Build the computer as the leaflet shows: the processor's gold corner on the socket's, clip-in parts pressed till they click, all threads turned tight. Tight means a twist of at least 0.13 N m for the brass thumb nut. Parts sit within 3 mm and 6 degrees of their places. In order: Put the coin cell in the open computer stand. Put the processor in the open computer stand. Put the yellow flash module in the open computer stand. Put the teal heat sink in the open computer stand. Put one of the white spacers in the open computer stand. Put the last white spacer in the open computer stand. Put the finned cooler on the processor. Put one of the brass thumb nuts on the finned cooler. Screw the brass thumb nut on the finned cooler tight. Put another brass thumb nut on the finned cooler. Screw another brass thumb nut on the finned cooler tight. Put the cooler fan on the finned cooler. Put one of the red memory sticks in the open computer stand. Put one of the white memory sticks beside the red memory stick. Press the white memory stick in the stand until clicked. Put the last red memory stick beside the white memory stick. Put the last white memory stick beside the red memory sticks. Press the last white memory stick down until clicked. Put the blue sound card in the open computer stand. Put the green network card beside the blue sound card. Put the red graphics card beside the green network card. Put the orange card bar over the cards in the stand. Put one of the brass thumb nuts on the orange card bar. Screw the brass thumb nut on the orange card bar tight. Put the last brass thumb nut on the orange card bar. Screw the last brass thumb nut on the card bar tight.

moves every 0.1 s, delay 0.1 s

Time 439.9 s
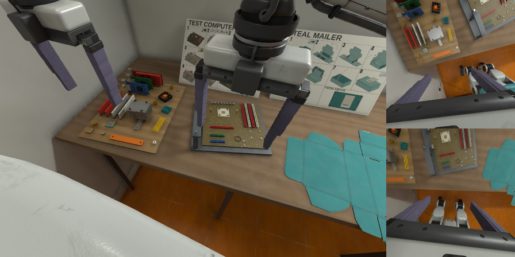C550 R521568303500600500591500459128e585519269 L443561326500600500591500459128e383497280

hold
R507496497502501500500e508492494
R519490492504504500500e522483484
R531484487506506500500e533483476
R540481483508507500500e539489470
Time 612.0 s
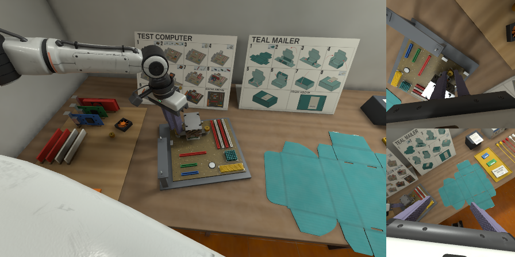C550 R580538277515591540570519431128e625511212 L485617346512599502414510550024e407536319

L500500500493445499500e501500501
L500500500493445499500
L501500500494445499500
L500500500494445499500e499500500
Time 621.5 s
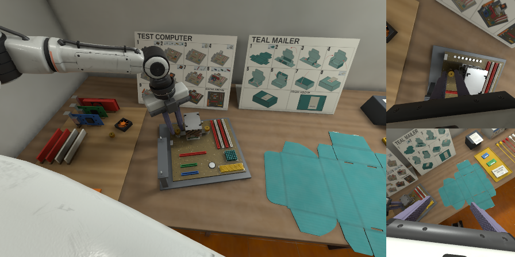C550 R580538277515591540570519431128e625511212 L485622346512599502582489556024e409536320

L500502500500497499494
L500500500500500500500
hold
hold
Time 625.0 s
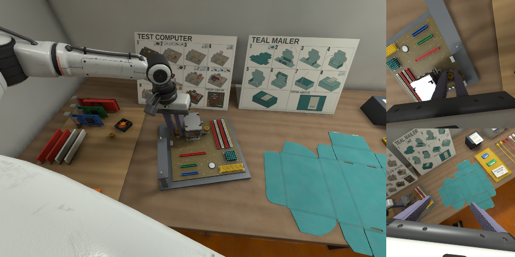C550 R580538277515591540570519431128e625511212 L486624346511599501403511520020e410536320

L499499500500500499505
L500494500e498495500
L498484500e497491498
L497477500e494490497
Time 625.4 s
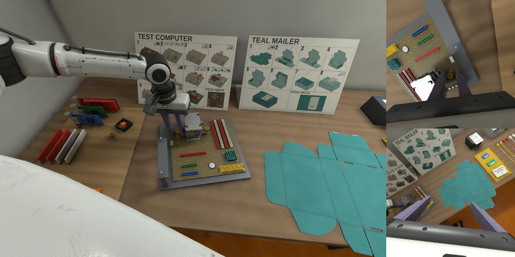C550 R580539277515591540570519431128e625511212 L486623346512599501403512520030e409536320

L497474499e495491497
L494474501500497500500e494488496
L487474503500492501500e491489494
L478479506500486502539e485494491
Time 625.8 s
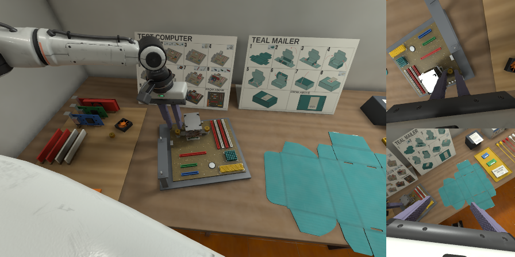C550 R580538277515591540570519431128e625511212 L483610346512599502402512517025e405529318

L468490509499479502500e482499489
L461499511499475502500e478502486
L458504512499473502500e480503486
L456507513498471503500e481504486
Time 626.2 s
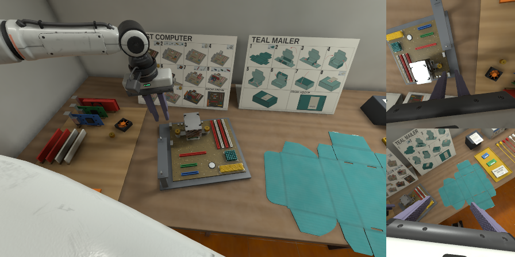C550 R580538277515591540570519431128e625511212 L469606350508600505402509485042e396530312

L452509513498469503500e481505485
L451511512498469503500e484504486
L454511512498471502500
L459511512498473501500
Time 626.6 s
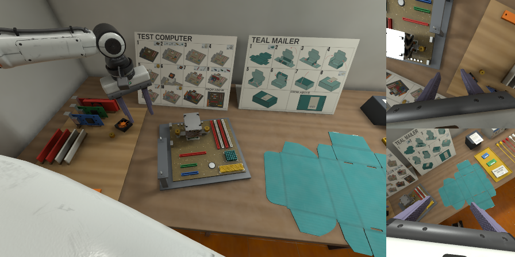C550 R580538277515591540570519431128e625511212 L451610355503600504415505447064e390531307

L461513510498474501500
L467517509498478501500
L474522507498483501500
L484520504499489501500
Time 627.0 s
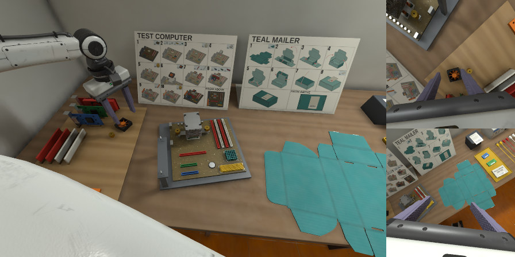C550 R580538277515591540570519431128e625511212 L434615360501600501442502419064e386533303

L493510502
hold
hold
hold
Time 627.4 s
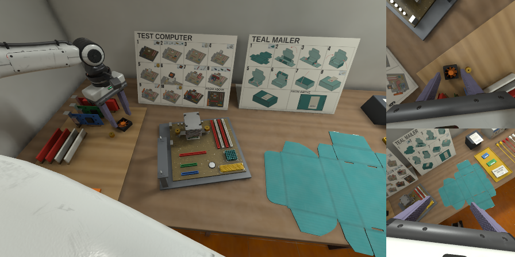C550 R580538277515591540570519431128e625511212 L430620361500600500450500413064e386535303

L499509500
L498517501
L498520501
L499517501
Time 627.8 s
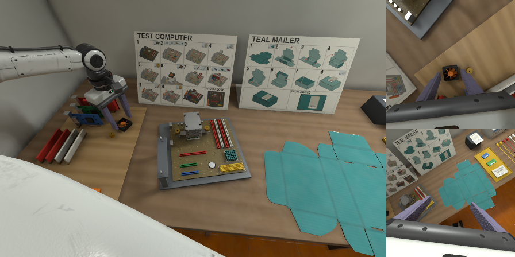C550 R580538277515591540570519431128e625511212 L429625361500600500450500414064e386535303

L500510500
hold
hold
L500499500500500500460
L500499500500500500460
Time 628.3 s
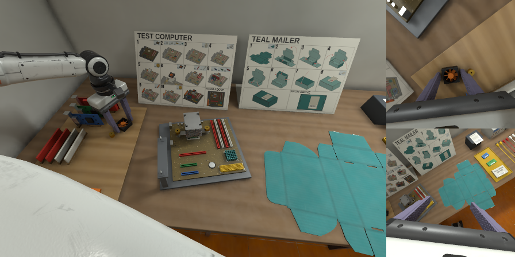C550 R580538277515591540570519431128e625511212 L429629361500600500450500414064e387537304

L500500500500500500460
L500500500500499500460
L500500500500499500490
L500500500500500500490
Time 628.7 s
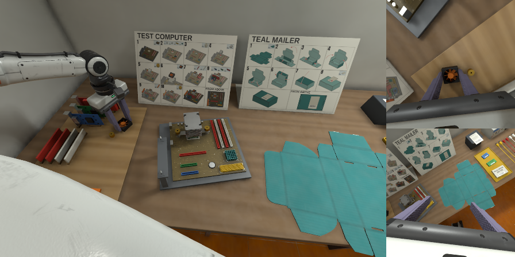C550 R580538277515591540570519431128e625511212 L429629361500600500450500413049e387537304

L500500500500501500490
hold
L500498500
L500487500e498495499
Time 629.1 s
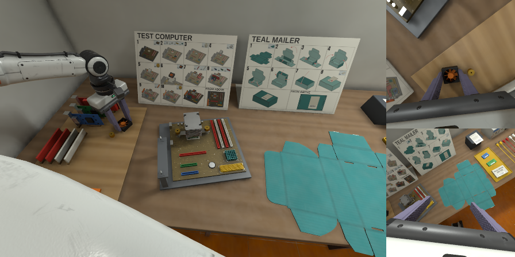C550 R580538277515591540570519431128e625511212 L429629361500600500450500414049e387537304

L500478500e498493497
L500483500e499495498
hold
L500500500
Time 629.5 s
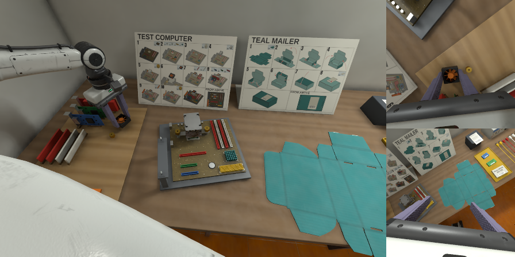C550 R580538277515591540570519431128e625511212 L429623361500600500450500414049e386535303

hold
L503497499500499500500
L517484497500495500500
L533471494500491500500
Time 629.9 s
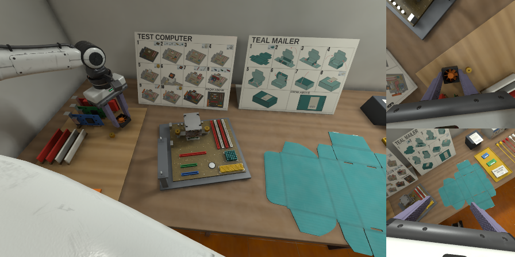C550 R580538277515591540570518431128e625511212 L430622361500600500451500413049e386535303

L538473493500491501500
L535483494499491501500
L535488494499490500500e515492513
L539488493500490499500e519490515
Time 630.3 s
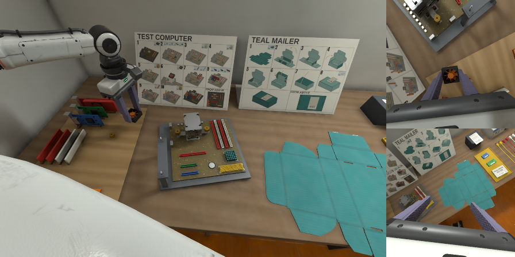C550 R580538277515591540570518431128e625511212 L448611358499600500466500406049e392532309

L545486492500489499500
L548486491500487500500
L549487491500487500500
L548488491500487499500
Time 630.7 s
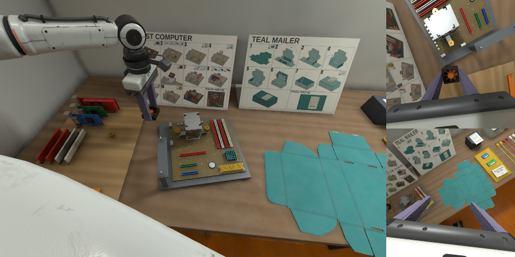C550 R580538277515591540570518431128e625511212 L465605354499600500481500402049e400528315

L546490492500488499500
L542491492500489500500e531492513
L536493493500490500500e528491510
L533495495500491499500
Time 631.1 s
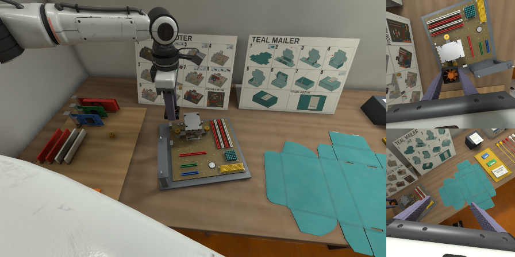C550 R580538277515591540570518431128e625511212 L486601350499600500501500400049e418525323

L535500494500491499500
L537505494500491500500
L524505496500494500500
L508502498
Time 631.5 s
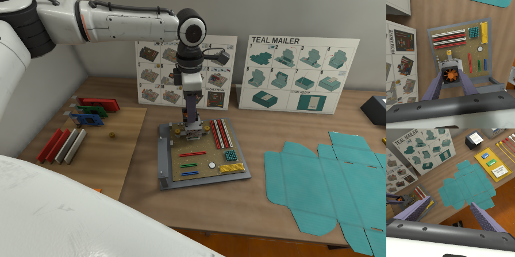C550 R580538277515591540570519431128e625511212 L500602348499600500513500401049e429525326

L500500500
hold
hold
hold
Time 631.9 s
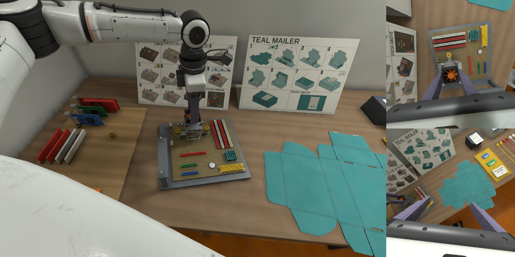C550 R580538277515591540570519431128e625511212 L500602348500600500513500401049e429525326

L500504500
L500508500
L500510499
L500508499
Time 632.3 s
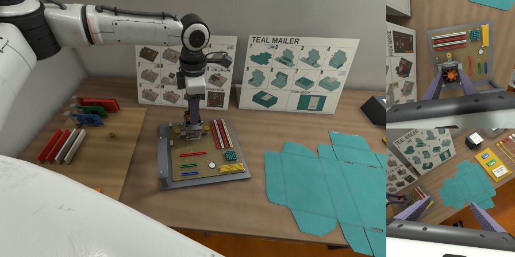C550 R580538277515591540570519431128e625511212 L500604348500600500513500401049e429526326

L500505500
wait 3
L500505500
L500508500
L500510500
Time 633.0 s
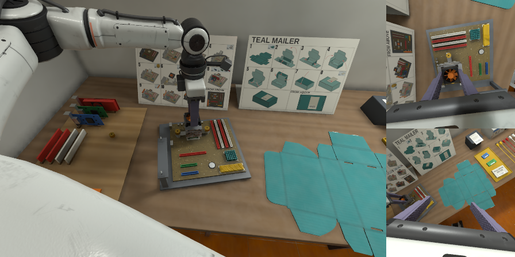C550 R580538277515591540570519431128e625511212 L500606348500600500512500401049e430527326

L500513500
L500516500
L500519500
hold
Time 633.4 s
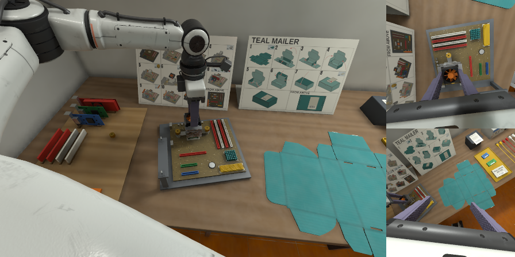C549 R580538277515591540570519431128e625511213 L500606348500600500512500401049e430528327

L500518500
L500513500e500501500
L500508500
L500503500
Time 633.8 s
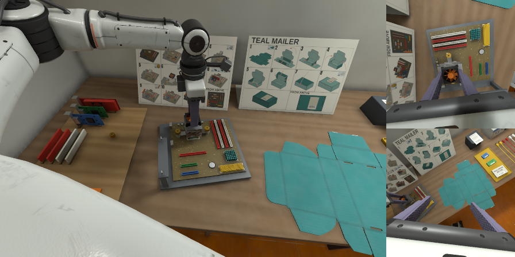C549 R580538277515591540570519431128e625511212 L500606348500600500512500401049e430527327

L500498500
L500497500
hold
hold
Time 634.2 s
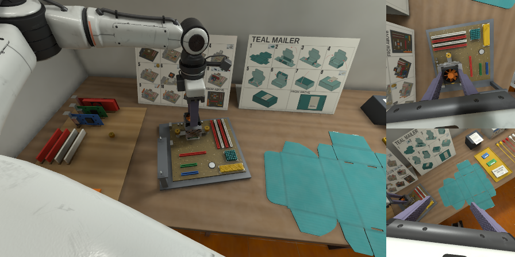C550 R580538277515591540570519431128e625511212 L500606347500600500512500401049e429526326

L500497500500500500510
L500497500500500500507
hold
hold
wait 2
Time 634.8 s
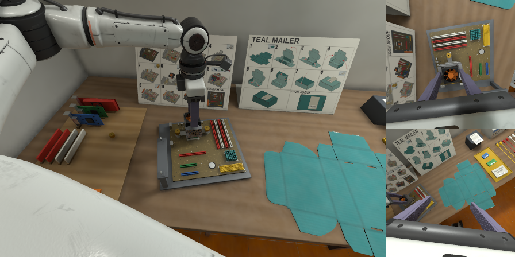C550 R580538277515591540570519431128e625511212 L500605348500600500512501401056e429526326

L499494500
L497479499499499500500
L488472498500496500465
L474478497500491500500
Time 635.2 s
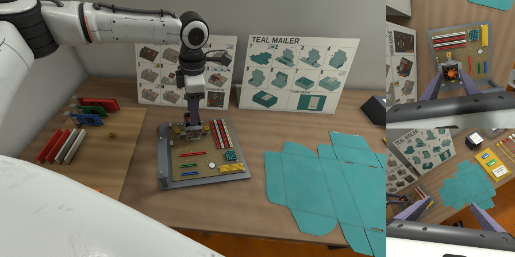C550 R580538277515591540570519431128e625511212 L499599348500600500514500401045e426523325

L460490495500487500500e462494488
L449500494500484500500e455500484
L444505493499482500500e450505479
L442508493499481500500
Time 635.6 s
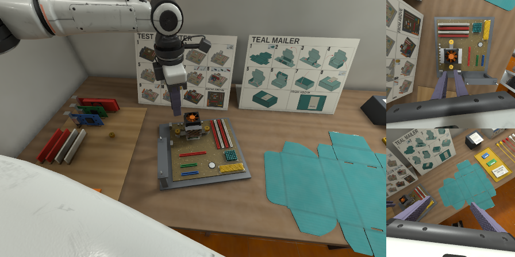C550 R580538277515591540570519431128e625511212 L484595346500600501531501405021e413522320

L442508494500481500500
L442508493500480501500
L441508493499480501500
L442508493499481501500
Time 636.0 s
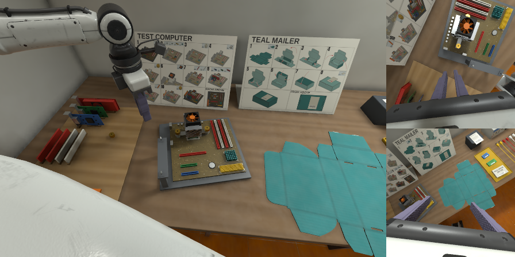C550 R580538277515591540570519431128e625511212 L458599343501600501557500418021e391527308

L442508493500481501500
L441508493500481501500
L441508493499481500500
L441508494499481500500
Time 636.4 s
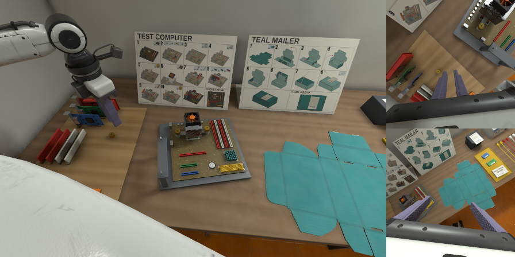C550 R580538277515591540570519431128e625511212 L433602340500600500578500438021e376534290

L442508494500481501500
L442508494500481501500e488514464
L442508493500481501500e491516467
L443508494500481501500
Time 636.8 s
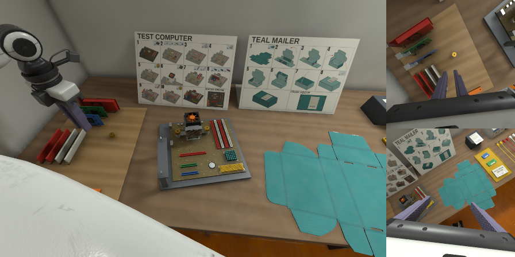C550 R580538277515591540570519431128e625511212 L404606337501600500594499467021e367542270

L447510494500482501500
L454512494500485501500
L465516496500489501500
L478522498500493501500
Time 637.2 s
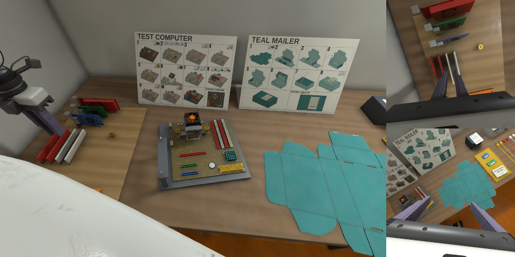C550 R580538277515591540570519431128e625511212 L382611335500600500600500491021e366544261

L489520499500496501500
L496509500
hold
hold
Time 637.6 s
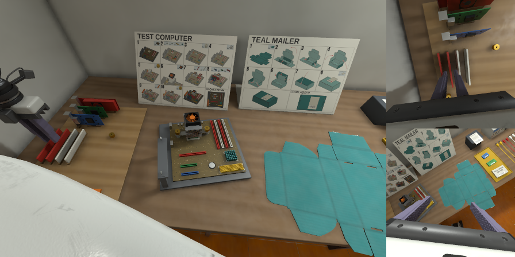C550 R580538277515591540570519431128e625511212 L378617334500600500600500496021e366544261

hold
L499509502
L497518504501501499500e501504504
L498520503
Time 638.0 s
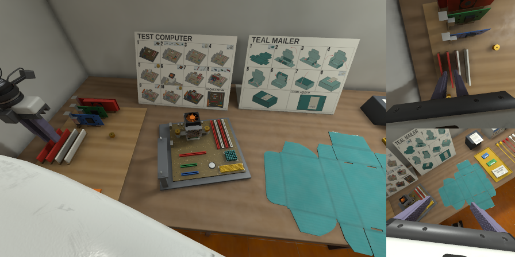C550 R580538277515591540570519431128e625511212 L377620335500600500600500496021e366544262

L499517501
L500510499
L500503500
hold
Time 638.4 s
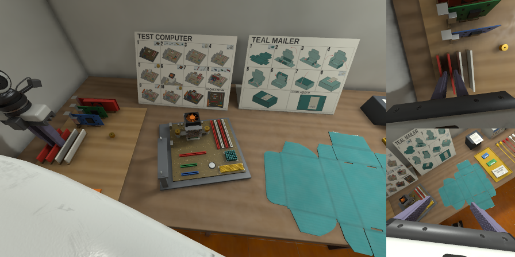C550 R580538277515591540570519431128e625511212 L377625336500600500600500495021e366544262

L500500500500500500479
hold
hold
hold
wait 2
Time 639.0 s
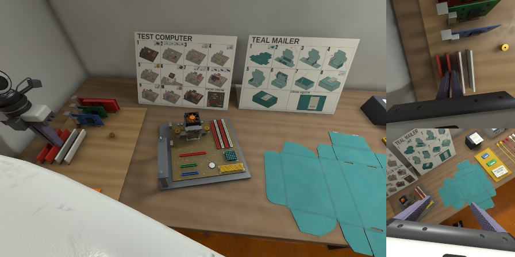C550 R580538277515591540570519431128e625511212 L377625336500600500600500495005e366544262

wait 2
L500498500
L500488500
L500478500
L501483500
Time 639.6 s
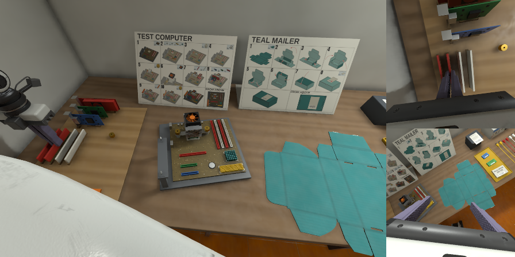C550 R580538277515591540570518431128e625511212 L377622336500600501600500495005e366544261

L500494500
hold
hold
L500484500
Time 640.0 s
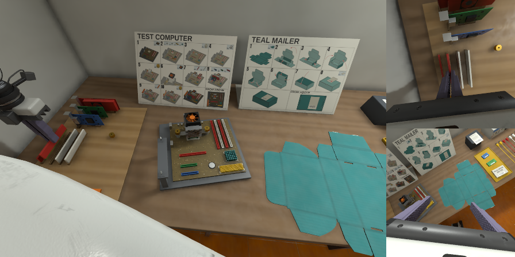C550 R580538277515591540570519431128e625511212 L377619335500600500600500495005e366544261

L501468500
L504458500e500500501
L509456501e501501506
L518462502499499500500
